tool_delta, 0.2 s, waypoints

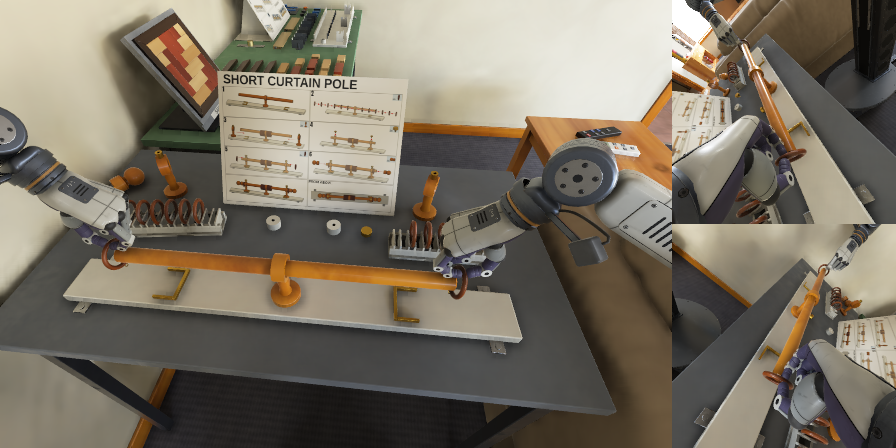R 202 442 305, 11 99 -1, -99 11 10, 0, tips 17 36 106, 19 54 108, 7 45 63, -10 42 56, -22 41 51. L -387 443 365, -11 99 1, -99 -11 10, 0, tips 17 -35 106, 19 -53 108, 7 -45 63, -10 -42 56, -22 -42 51. Base. Camera 559, 0 72 69, 100 0 0

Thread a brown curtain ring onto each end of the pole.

R500524499500500500501t500505498i501494497m500499500r500500500l501499501 L500477497500500500501t501494498i501505497m500500500r500500501l500500500 B500500500
